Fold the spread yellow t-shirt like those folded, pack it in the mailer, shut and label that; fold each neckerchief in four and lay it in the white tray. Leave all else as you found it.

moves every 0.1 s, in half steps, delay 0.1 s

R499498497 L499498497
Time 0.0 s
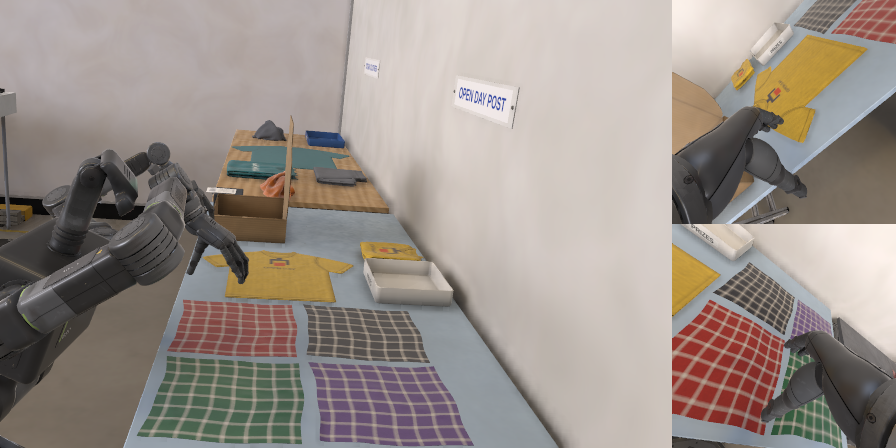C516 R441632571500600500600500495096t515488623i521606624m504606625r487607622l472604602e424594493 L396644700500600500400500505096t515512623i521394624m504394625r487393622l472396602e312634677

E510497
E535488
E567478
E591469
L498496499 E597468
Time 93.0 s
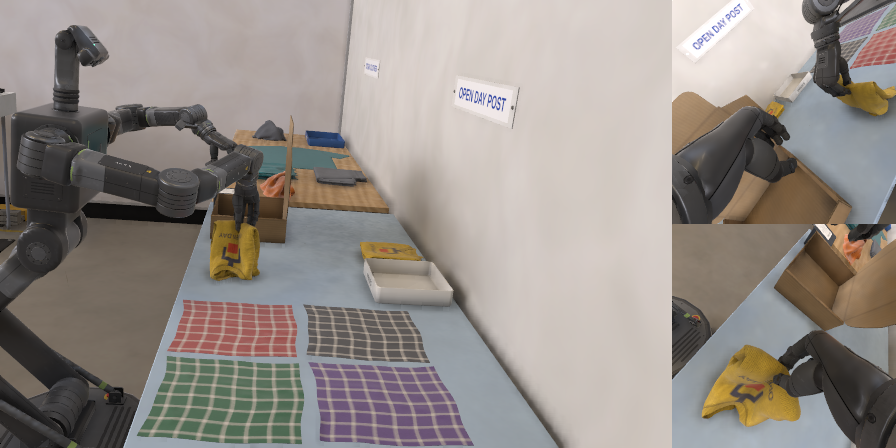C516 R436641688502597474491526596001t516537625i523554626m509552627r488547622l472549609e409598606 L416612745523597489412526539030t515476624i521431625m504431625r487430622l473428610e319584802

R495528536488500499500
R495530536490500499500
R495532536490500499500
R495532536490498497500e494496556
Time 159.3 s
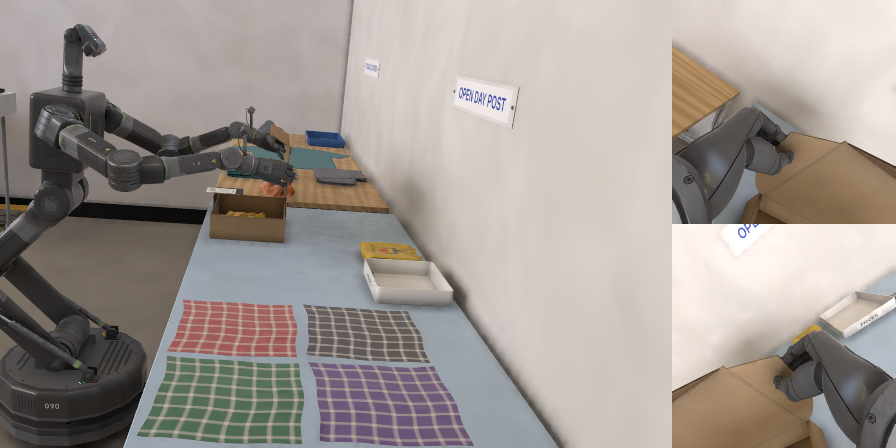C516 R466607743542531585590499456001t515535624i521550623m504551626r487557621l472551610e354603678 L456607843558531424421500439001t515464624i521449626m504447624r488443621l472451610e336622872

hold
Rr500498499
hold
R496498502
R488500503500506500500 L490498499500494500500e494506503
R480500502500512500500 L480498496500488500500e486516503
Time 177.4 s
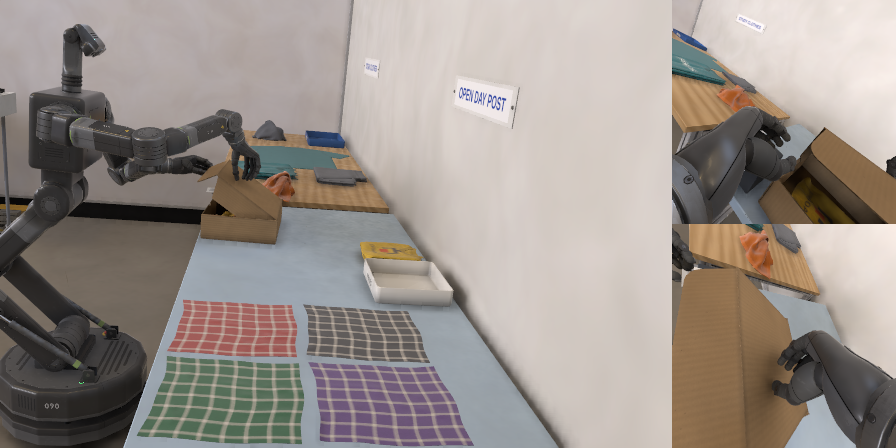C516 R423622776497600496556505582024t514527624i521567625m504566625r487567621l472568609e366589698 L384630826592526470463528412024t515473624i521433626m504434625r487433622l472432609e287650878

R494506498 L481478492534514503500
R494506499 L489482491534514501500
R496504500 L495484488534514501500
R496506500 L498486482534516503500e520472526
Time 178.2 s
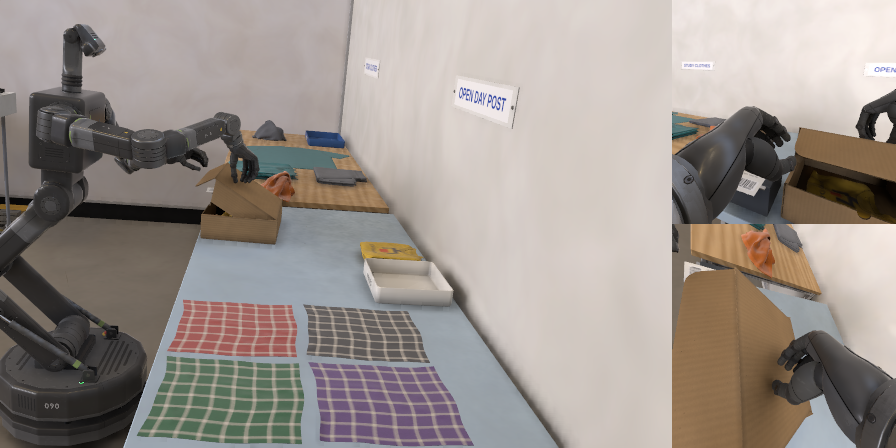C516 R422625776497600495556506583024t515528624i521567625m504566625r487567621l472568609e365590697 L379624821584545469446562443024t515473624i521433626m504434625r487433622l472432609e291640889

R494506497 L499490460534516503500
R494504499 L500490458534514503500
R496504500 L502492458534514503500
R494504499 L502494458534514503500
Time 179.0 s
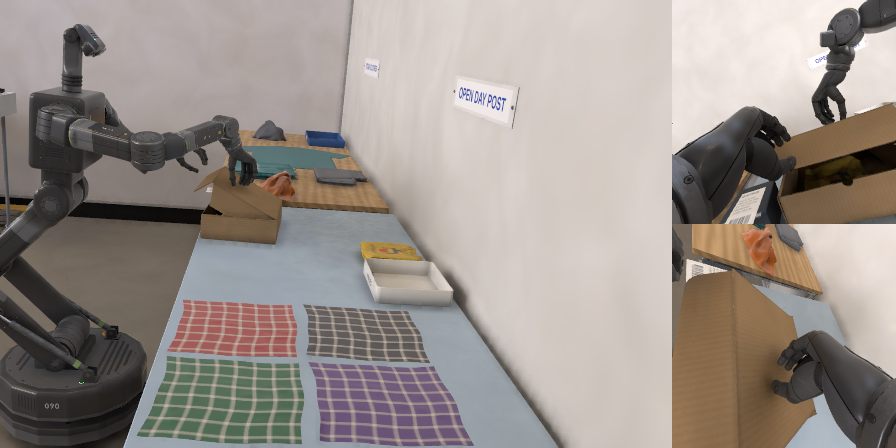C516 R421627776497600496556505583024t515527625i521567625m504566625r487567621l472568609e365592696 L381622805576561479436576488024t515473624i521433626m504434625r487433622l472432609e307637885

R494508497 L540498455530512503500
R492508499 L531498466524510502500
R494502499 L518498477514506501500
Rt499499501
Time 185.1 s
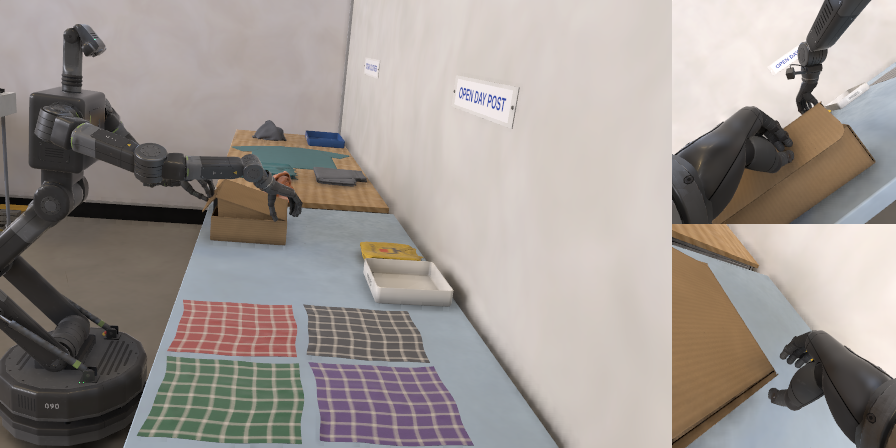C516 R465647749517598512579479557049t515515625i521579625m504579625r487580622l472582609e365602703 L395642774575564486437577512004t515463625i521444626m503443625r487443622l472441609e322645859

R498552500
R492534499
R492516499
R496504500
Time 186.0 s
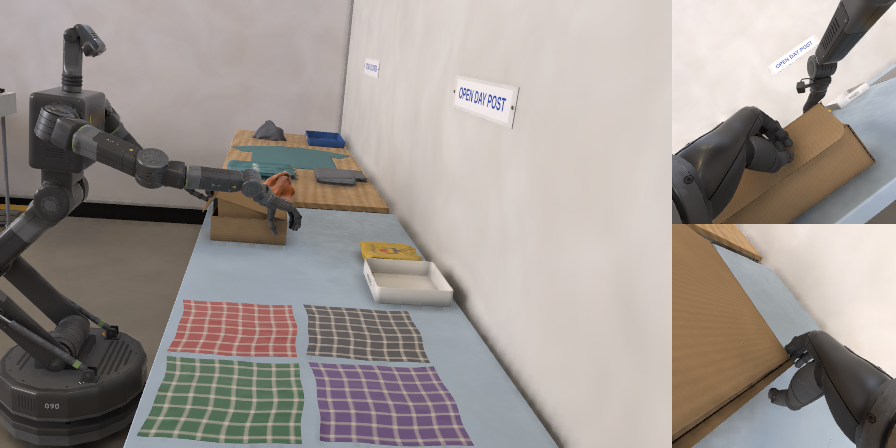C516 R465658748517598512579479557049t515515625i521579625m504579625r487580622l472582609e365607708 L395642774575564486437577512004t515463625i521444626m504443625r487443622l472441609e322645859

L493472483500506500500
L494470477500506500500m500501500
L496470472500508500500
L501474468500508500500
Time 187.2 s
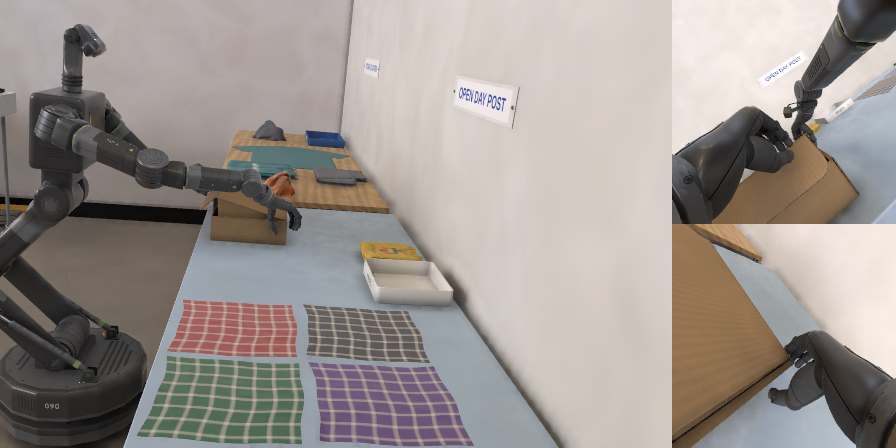C516 R465657748517598512579479557049t515515625i521579625m504579625r487580622l472582609e365607708 L397633760574564479438577519004t515463625i521444626m504444625r487443622l472441609e331641850

L492502499498498500500
L486506495498496500500
L481512490500494498500
L479516490500492498500
L481520490500490498500
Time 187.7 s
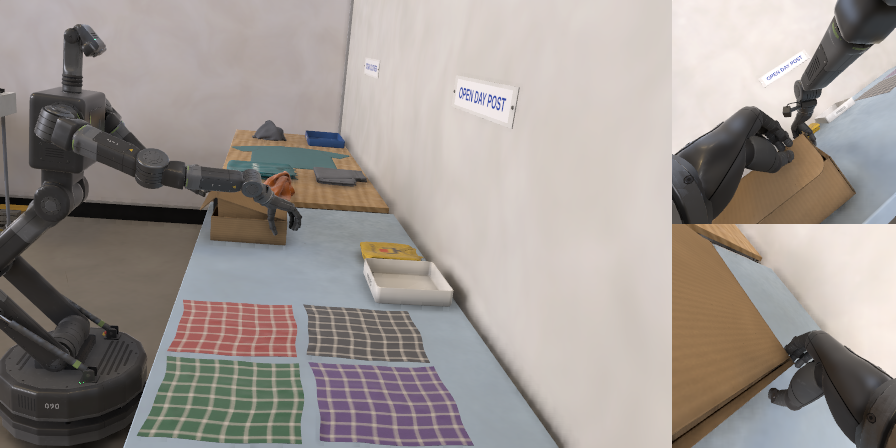C516 R465657748517598512579479557049t515515625i521579625m504579625r487580622l472582609e365607708 L395634759574564480438577517004t515462625i521444626m504444625r487443622l472441609e330643848

L485518491498490498500
L489516491500490498500
L491514493500490498500
L494516496500490498500
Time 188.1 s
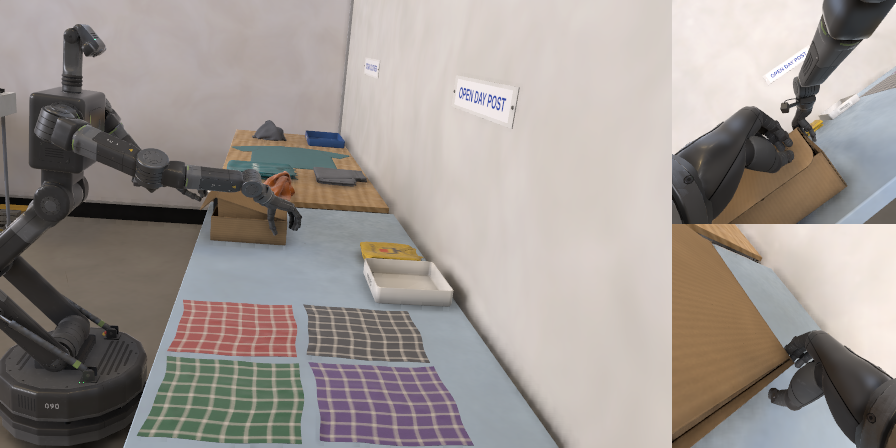C516 R465657748517598512579479557049t515515625i521579625m504579625r487580622l472582609e365607708 L392638757576563485438578512004t515463625i521444626m504444625r487443622l472441609e327647843

L496514496498490498500
L498514498498492498500
L500514500500494498500e499502490
L506514501e504498496
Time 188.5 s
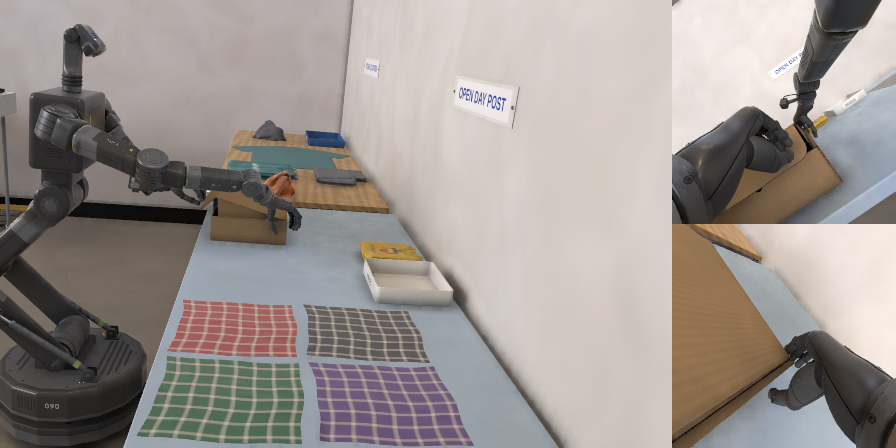C516 R465657748517598512579479557049t515515625i521579625m504579625r487580622l472582609e365607708 L392642756578562490439579508004t515463625i521444626m504444625r487443622l472441609e325649839

L512512501500498500500e504496498
L516512503
L516512503
L518512504
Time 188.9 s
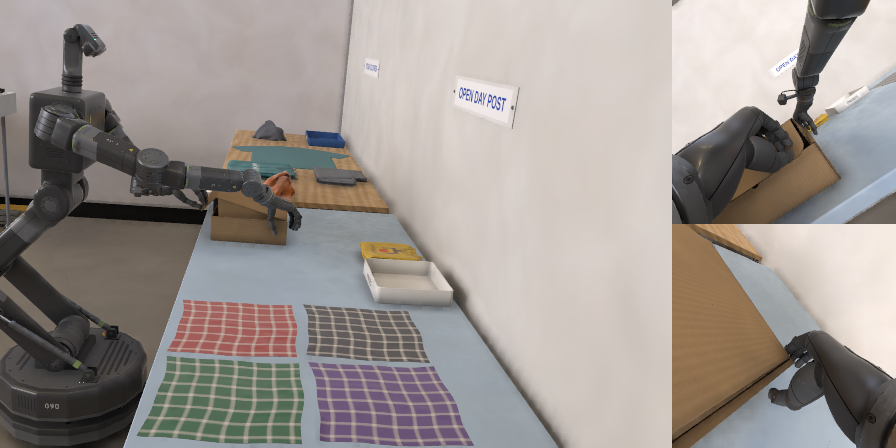C516 R465657748517598512579479557049t515515625i521579625m504579625r487580622l472582609e365607708 L394645756578562491439579507003t515462625i521444626m504444625r487443622l472441609e325648839

L518510504
L520506504m500499500
L518504504
L516496503
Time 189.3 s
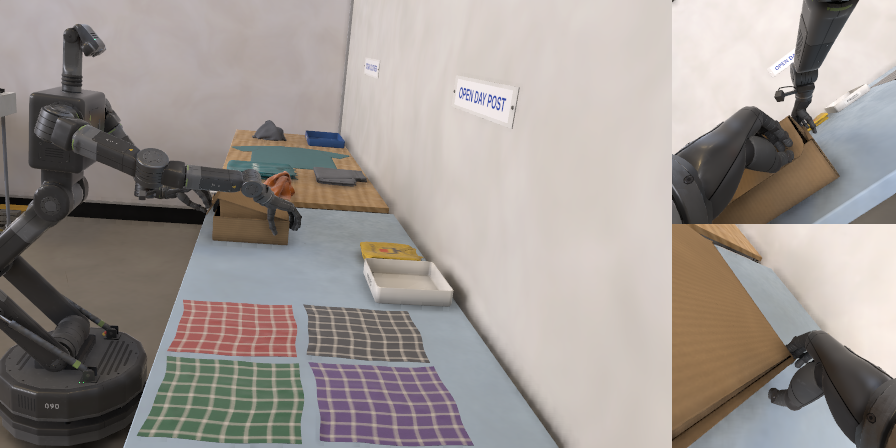C516 R465657748517598512579479557050t515515625i521580625m504579625r487580622l472582609e365607708 L398647756578562491439579507003t515462625i521444626m504445625r487443622l472441609e326648839

L512486503
L510478503m499498501
Ri500497501 L508476501
L508476501
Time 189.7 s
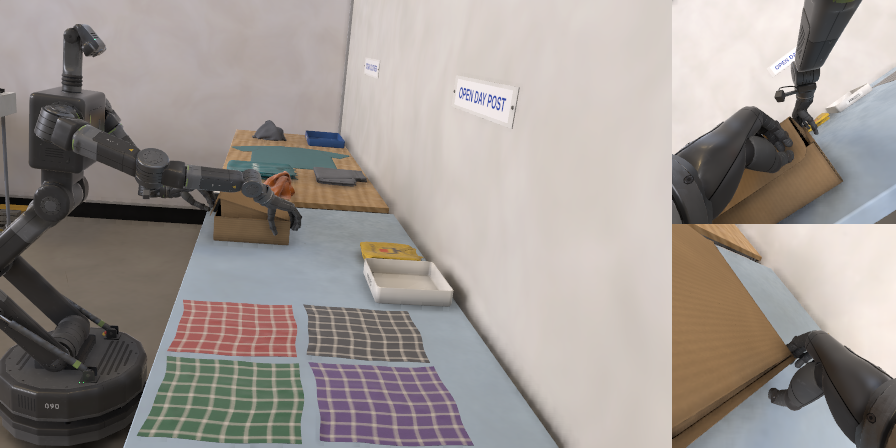C516 R465657748517598512579479557051t515515625i521581625m504579625r487580622l472582609e365607708 L400645756578562492439579507003t515462625i521444626m504445624r488444621l472441609e327647838

Ri500496500 L508476503m500497502r500498501e516488501
R496498502 L508482503
Ri501495500 L506486503r500497501
R496498502500500500500i501495500 Lm500496502
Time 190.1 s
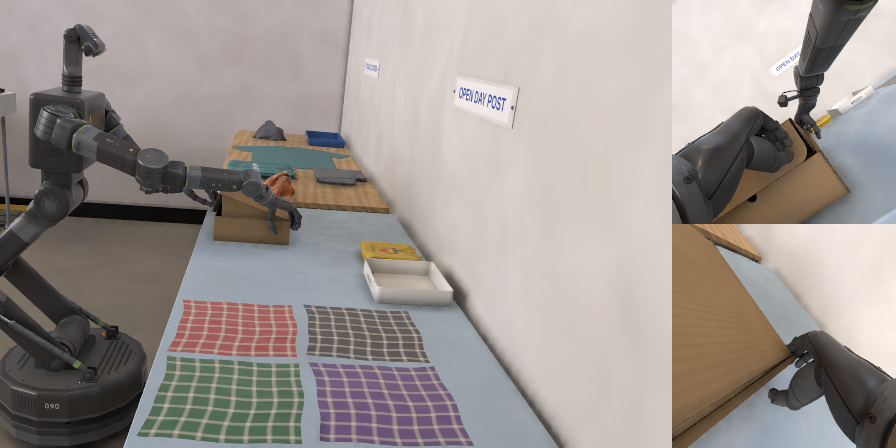C516 R465657748517598512579479557051t515514625i520581626m504579625r487580622l472582609e365607708 L402641756578562492439579507003t515462625i521444626m504445625r488444621l472441609e329645838

hold
Ri501495499
hold
Ri501495499 Lm500496502
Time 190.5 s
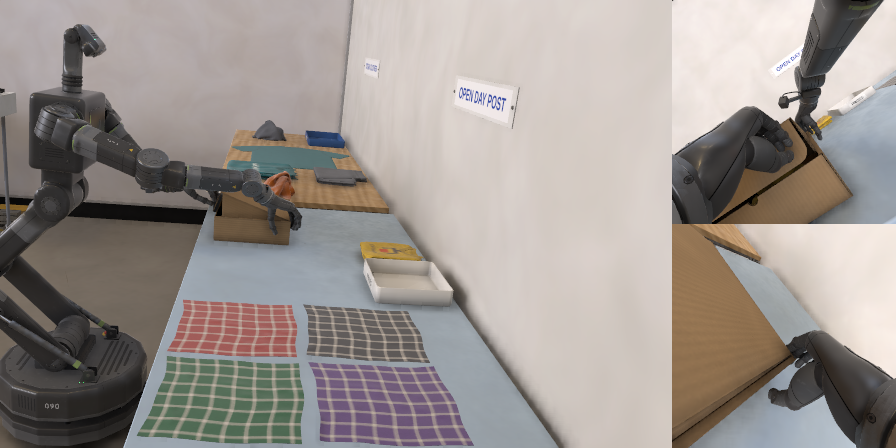C516 R466657748517598512580479557050t515514625i521581626m504579625r487580622l472582609e365607708 L402641756578562492439579507003t515462625i521444626m504445625r488443621l472441609e330645838

Ri500495500
Ri500494500
L502498502m500495502
L504496502r499498501
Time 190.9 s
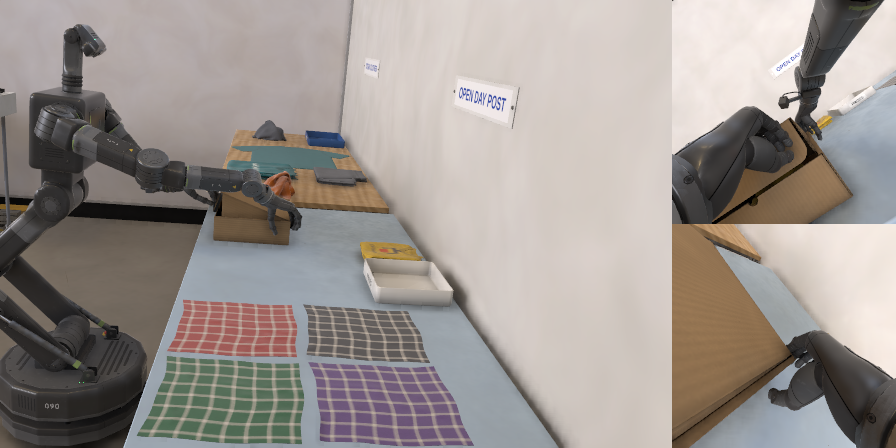C516 R466657748517598512580479557050t515514625i521580626m504579625r487580622l472582609e365607708 L402641756578562492439579507003t515462625i521444626m504444625r488443621l472441609e330645838

L510494503
L512494503
Ri501494499 L516498503
L516500503
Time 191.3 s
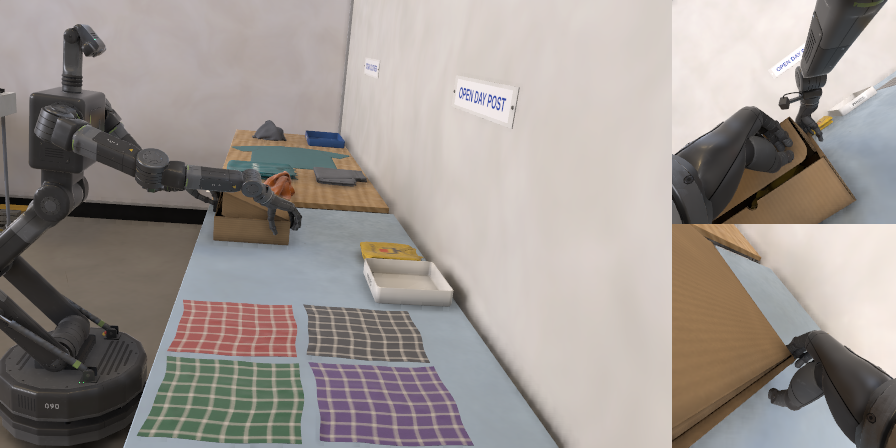C516 R465657748517598512580479557050t515514625i521580626m504579625r487580622l472582609e365607708 L404640757578562492439579507004t515462625i521444626m504444625r487443622l472441609e330644838

L512504503
L506508503r500498501
Ri501492499 L504514502
L502520502r501499500
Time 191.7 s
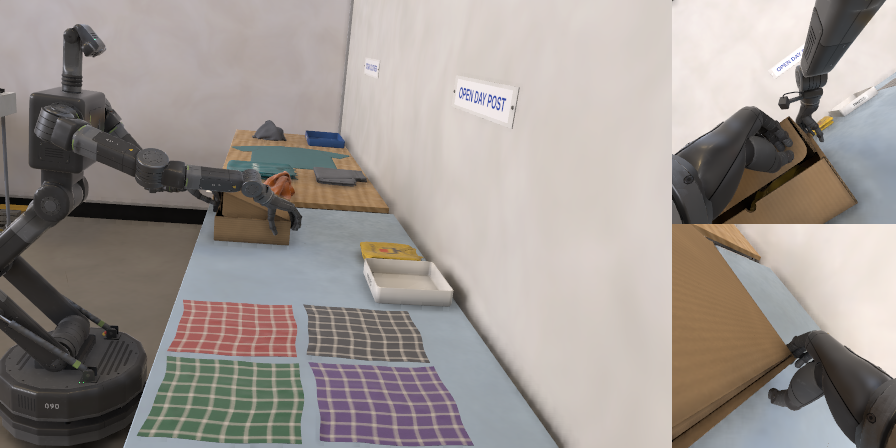C516 R466657748517598512580479557051t515514625i521581625m504579625r487580622l472582609e365607708 L405640757579561492439579507004t515462625i521444626m504444626r487443622l472441609e331644838

Ri501491499 L502522504m500496501
L502520504
Ri501490500 L502518504r500501500
L500518502
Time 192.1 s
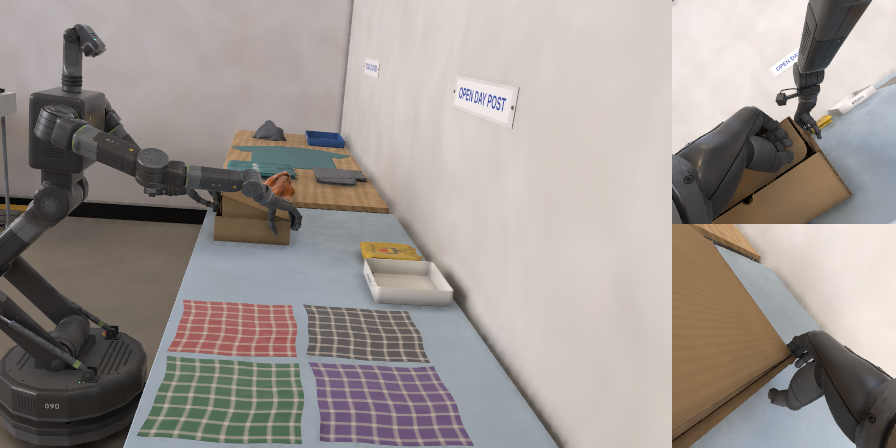C516 R466657748517598512580479556051t515514625i521581625m504579625r487580622l472582609e365607708 L405643757579561491440579507003t515462625i521444626m504445625r488442622l472441609e329645838

Ri501489499 L500516502
L502512502
L502508504
Ri500489499 Lm499494503
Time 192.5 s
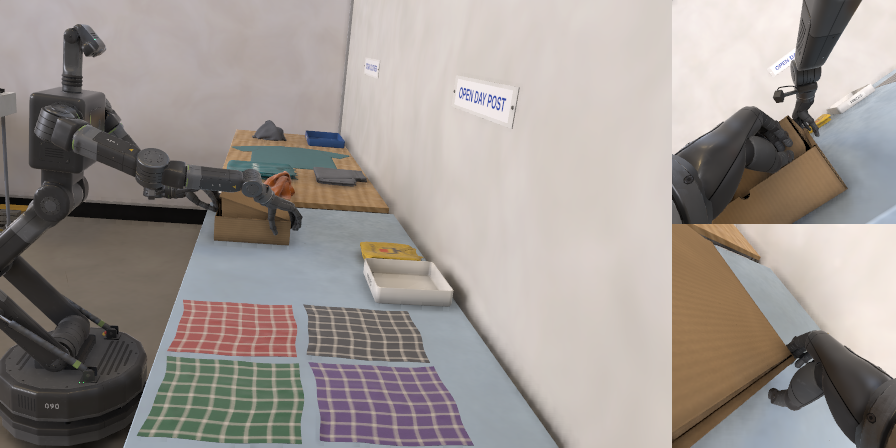C516 R466657748517598512580479556050t515514625i521580625m504579625r487580622l472582609e365607708 L404646756579561491439579507003t515462625i521444626m504444625r488443622l472441609e328646838

hold
L504502504
Ri501489499
hold
L504504504
L504506504
L504510504
Ri501488499 L504512504
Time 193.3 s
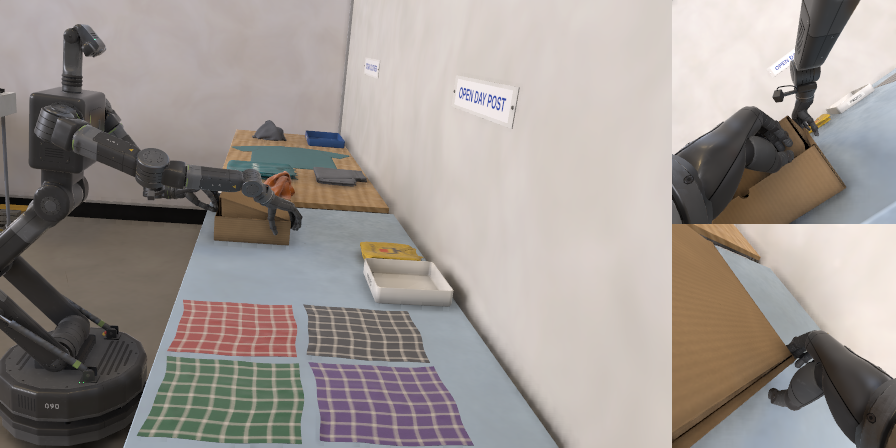C516 R466657748517598512580479556050t515514625i521580625m504579625r487580622l472582609e365607708 L404646756579561491439579507004t515462625i521444626m504444626r488443622l472441609e328646838

L504512504
Ri501488498 L504512504e504496504
hold
L504506504
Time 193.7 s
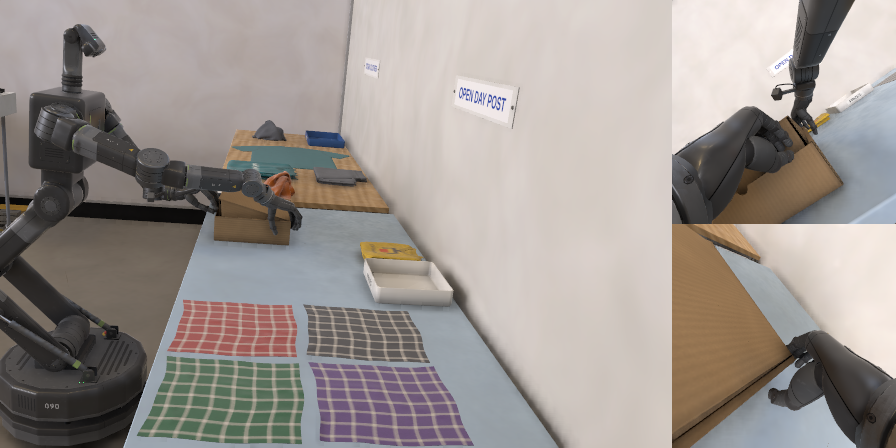C516 R466657748517598512580479556050t515514625i521580626m504579625r487580622l472582609e365607708 L404648756579561491439579507004t515462625i521444626m504444626r488443622l472441609e328647838

Lm500495502
L504504504
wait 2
R496478502t500505500i501496500m500495500r500495500l500496500 L496502504t500504500i500496500m500490502r500496500l500496500
R500456502i500499500 L484500503t500510500i500490500m500484501r500491500l500492500
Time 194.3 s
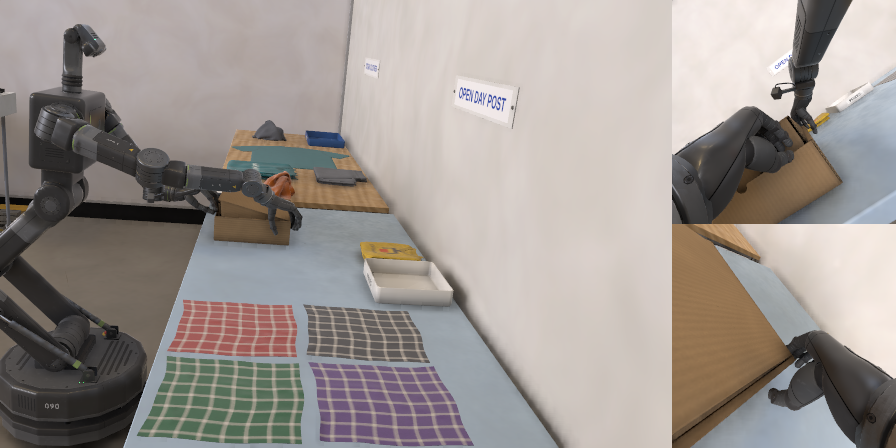C516 R466657748517598512580479556050t515514625i521579625m504579625r487580622l472582609e365607708 L404648756579561491439579507003t515462625i521444626m504444625r488443622l472441609e328646838

R500432504500500500500t500505500i501500500m500495500r500495500l500496500 L470500503500500500500t500512500i500488500m500482500r500491499l500492500
R495424508498502500500t500504500i501500500m500495500r500495500l500496500e504464476 L459498507i500491500m500481500r500491500l500491500
R481426514498506502500t500504500m500495500r500495500l500496500e499464462 L452500522500498496500m500487499
R466434519498508504500t500504500i500501500m500495500r500495500l500496500 L446500544499496494500m500502500
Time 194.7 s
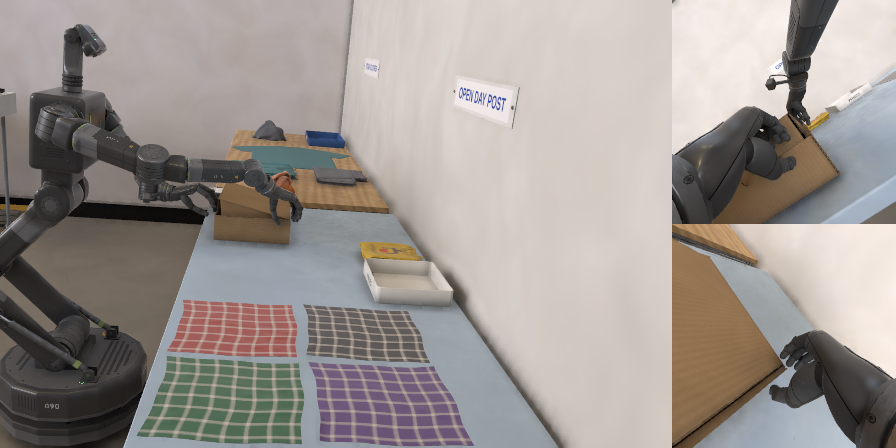C516 R466647749517598512580480556041t515520625i521580625m504573625r487573622l472577609e366602705 L399648757579561492440579507030t514474625i521432625m504426626r488433621l472432609e326648839

R451440530498510504500t500504500m500495500r500495500l500495500 L442502567499494492500m500508500e465512561
R441448537498510504500t500505500m500495500r500495500l500495500 L443504583499494492500m500508500e462508575
R436456543498510506500t500505500m500495500r500495500l500495500 L450504592499494492500m500504500e461502583
R434466545497510506500t500505500m500495500r500495500l501494500 L454504596499494492500m500502500e456496589
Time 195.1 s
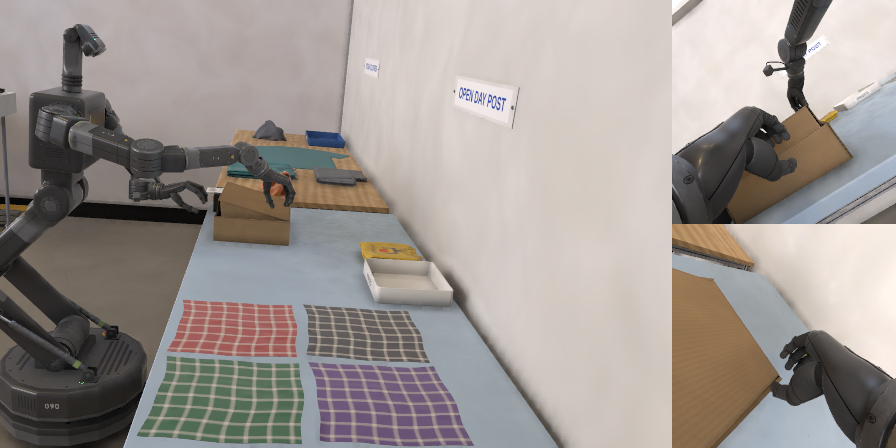C516 R458636754515598509584482551034t515525625i521581625m504566625r487567622l472570609e364597696 L388649768582557494443582505031t514475625i521431625m504429625r488430622l472428609e319651850

R440476541498510504500t500505500m500495500r500495500l501494500 L462502593501494492500e459490583
R447488538500510504500t500504500m500495500r500495500l500494500 L470502588501494492500e461486577
R451496536499508506500t499505500m500495500r500495500l500494500 L475504584501494494500e462482571
R453498536499506506500t499505500 L479504581499494494500e462478567
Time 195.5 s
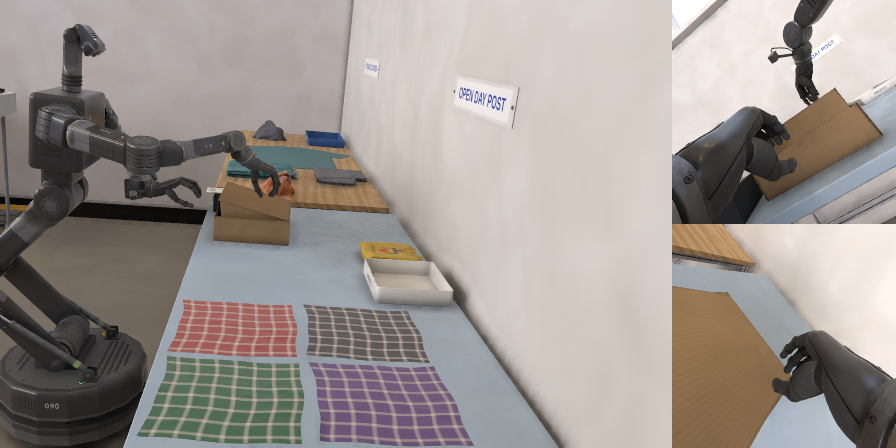C516 R446631761513599506588485545024t516531625i521581625m504560625r487560622l473563609e363594691 L380650787585552497448585502030t514475625i521431625m504431625r488430622l472428609e310649866

R455496536498506504500t500505500 L481504581501494492500e462474565
R455498536498508504500t500504499i499497500r500505500l500505500 L481506583501494492500e463472563
R455498534498508504500t500502500i500498500r500499500l500500499 L481504583501494492500e463466563
R455500534500506504500i500495500r500499500l500499500 L481504583499494492500e463462559
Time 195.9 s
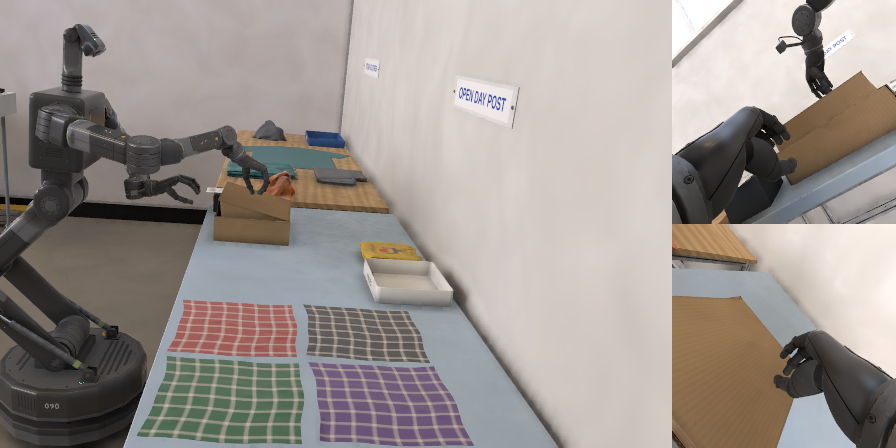C516 R437631768510599505591489541016t515537624i521581625m504556625r487558622l472560610e363594692 L376651803588548500452588501030t514475625i521431625m504431625r488430622l472428609e302644880

R457500536500506504500i500495500r500497500l500497500 L483504585501494492500e463460557
R457502536500506504500i500495500 L485506585501494492500e463458553
R459500535498508502500i500495500 L485504587501494492500e464456551
R459500535498508502500i500495500 L487504587501494494500e464452547
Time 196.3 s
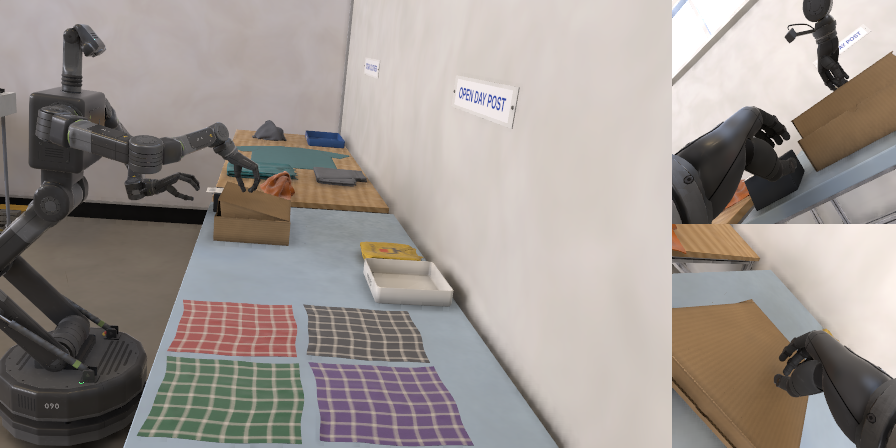C516 R428632775508600504593491537013t515538625i521575625m504556625r487557622l472559609e364594695 L373652820590544504456590499030t514475625i521431625m504431625r488430622l472428609e294636891

R459504537498508504500i500495500 L487504587501492494500e466452541
R461504535500506504500i500495500 L489504583501492492500e471454536
R470504528500504504500i500495500 L490506567
R478504518500504502500i500495500 L494504550500496496500
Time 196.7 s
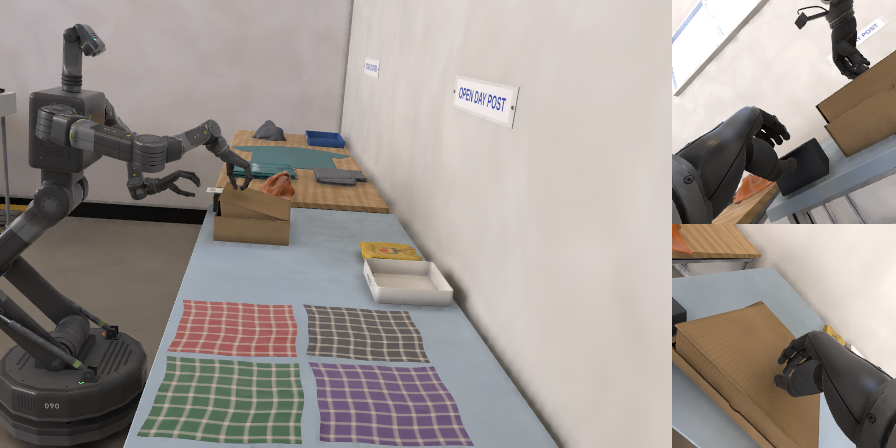C516 R420632782506600502595493532010t515537625i521568625m504556625r487557622l472559609e366594699 L370652838592539508461592497030t514475625i521431625m504431625r488430622l472428609e287626900

R487500509i500495500 L498498526
Ri500494500
Ri500494500
Ri500496500
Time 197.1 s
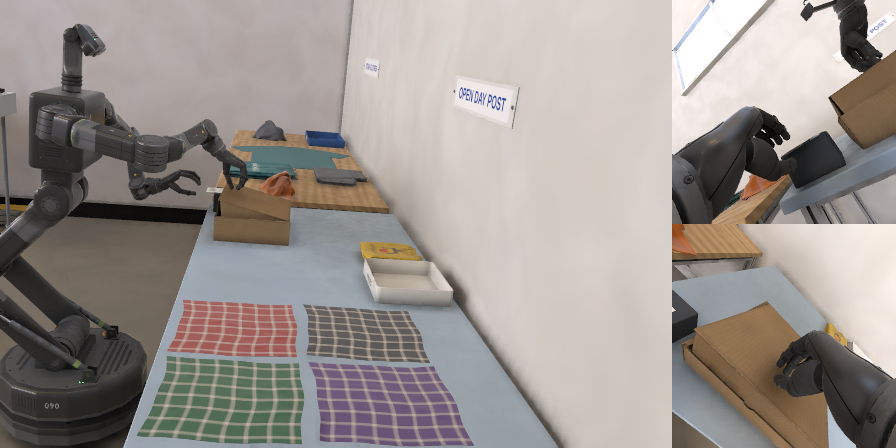C516 R417633785506600502595494530006t515538625i521562626m504556625r487557622l472559609e366595701 L369653845592537509463593496030t514475625i521431625m504431625r488430622l472428609e285623902

Ri500497500
hold
hold
R500498496 L500498496
L501498494
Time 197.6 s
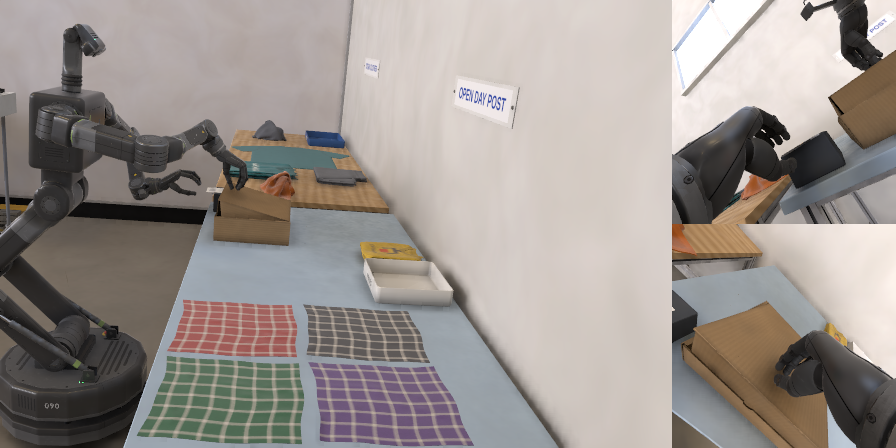C516 R417633785505600502595494530004t515538625i521557626m504556625r487557622l472559609e366595701 L369653845592537509463593496030t514475625i521431625m504431625r488430622l472428609e285623902

hold
L498498498
R498498498
hold
R498500498
R496504498
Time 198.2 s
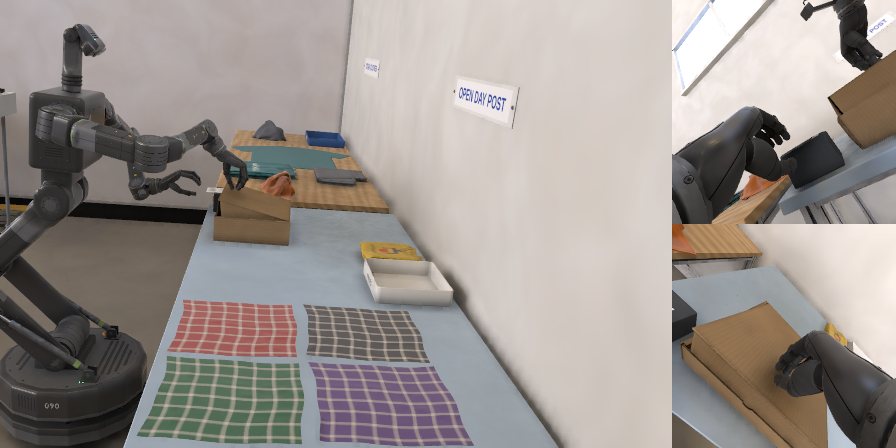C516 R417633785505600502595494530004t515538625i521557626m504556625r487557622l472559609e366595701 L370653844592537509463593496030t514475625i521431625m504431625r488430622l472428609e285623902

R494512497
R494516497
R494520497
R494522497
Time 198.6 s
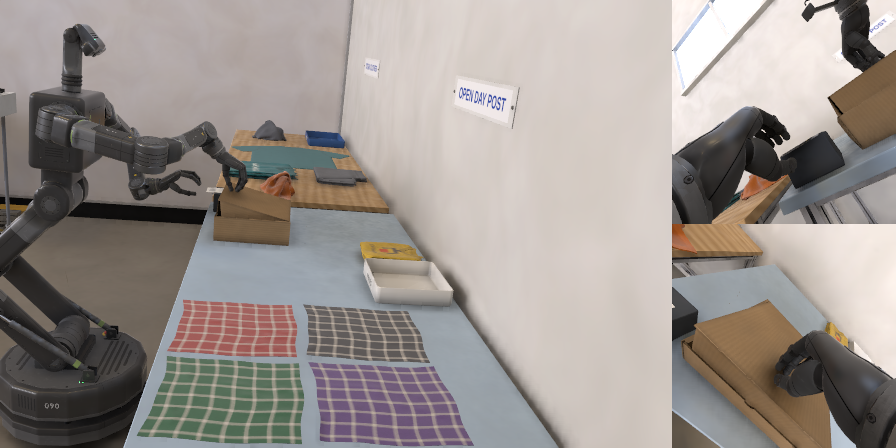C516 R417635785506600502595494530004t515538625i521557626m504556625r487557622l472559609e366596701 L370653844592537509463593497030t514475625i521431625m504431625r488430622l472428609e285623902

R494524497
R494520497t500499500
R494522497
R494522497
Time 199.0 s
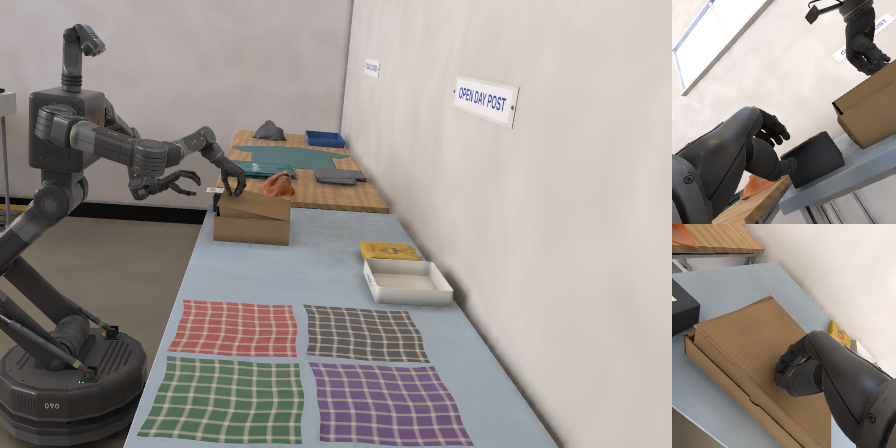C516 R416639785505600502595494530003t515538625i521557626m504556625r487557622l472559609e365598700 L370653844592537509463593497030t514475625i521431625m504431625r488430622l472428609e285623902

R496522498t500498500
R496520498
R494522497
R494522497t500497500
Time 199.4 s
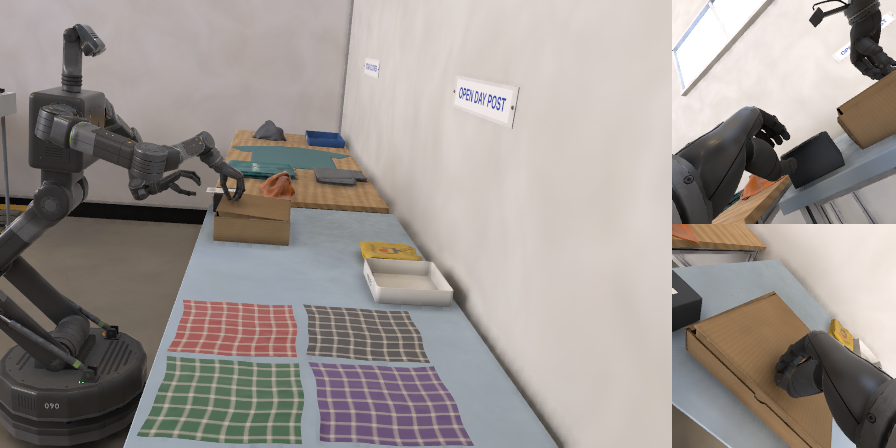C516 R415644785505600502595494530003t515538624i521557626m504556625r487557622l472559609e365601700 L370653844592537509463593497030t514475625i521431625m504431625r488430622l472428609e285623902

R496520498
R498514498t500496501
R498508498
R498504498
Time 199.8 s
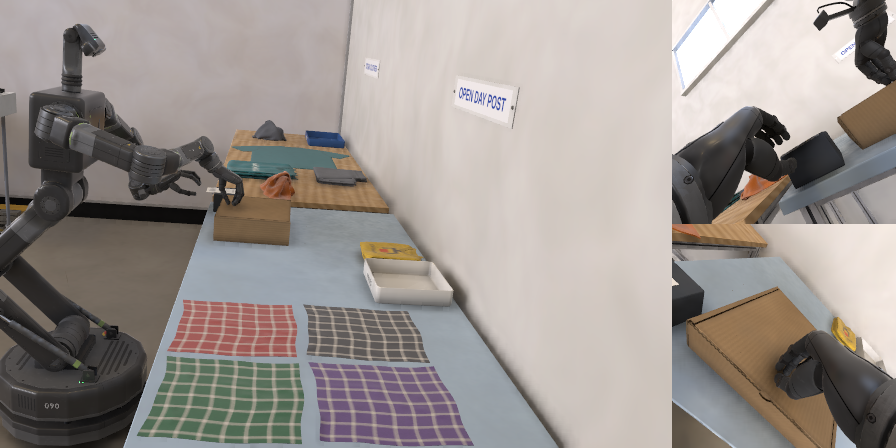C516 R414648784505600502595494530003t515538623i521557626m504556625r487557622l472559609e364603700 L370653844592537509463593497030t514475625i521431625m504431625r488430622l472428609e285623902

Rt500496502
hold
hold
R498502498
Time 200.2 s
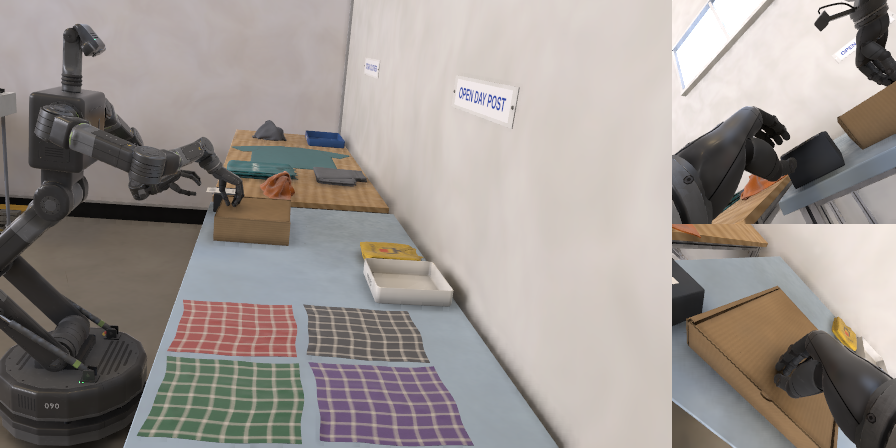C516 R414648784505600502595494530004t515538624i521557626m504556625r487557622l472559609e364603700 L370653844592537509463593497030t514475625i521431625m504431625r488430622l472428609e285623902

R496502498
R496504498
R496506498
R496506498
Rt500496501
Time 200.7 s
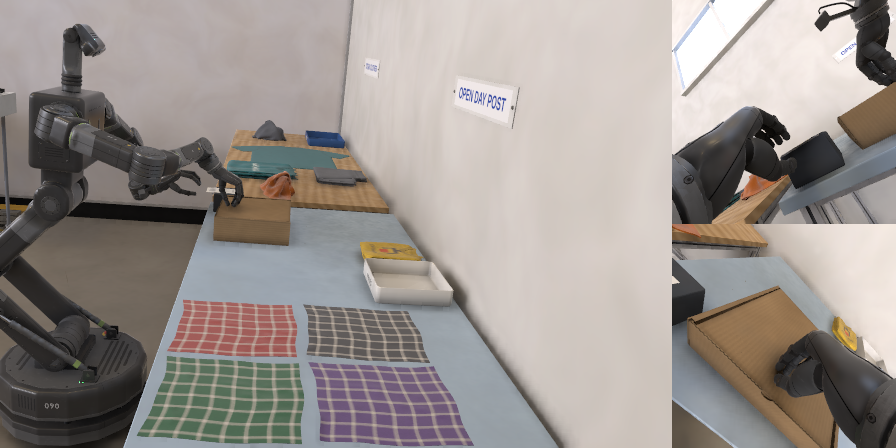C516 R414649784506600502595494530004t515538624i521557626m504556625r487557622l472559609e364604700 L369653844592537509463593497030t514475625i521431625m504431625r488430622l472428609e285623902

hold
Rt500495501
Rt501494501
R500500496500498500500 L502498498500500496500
R503492494500494500500e501488492 L506500499501500490500
R505478490500488500500 L510502499501500484500
